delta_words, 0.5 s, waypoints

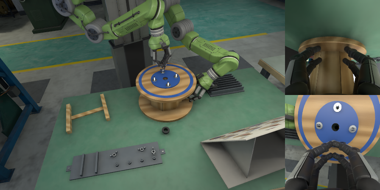R 59 445 695, 13 99 -5, -96 11 -26, 0, tips 18 -5 147, 18 7 147, -18 6 147, -18 -6 146. L 191 616 641, -69 72 -2, 4 1 -100, 60, tips 18 38 147, 18 -38 147, -18 -38 147, -18 38 147. Base. Camera 660, -6 68 73, 100 9 0

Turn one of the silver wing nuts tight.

R right 2 up 3 away 6 tipnear 15 ccw 43 tipright 8 open 1t500502498i500495498m500495498r500504498 L left 1 down 5 away 1 tipaway 0 open 2t502504500i500502501 B500500500
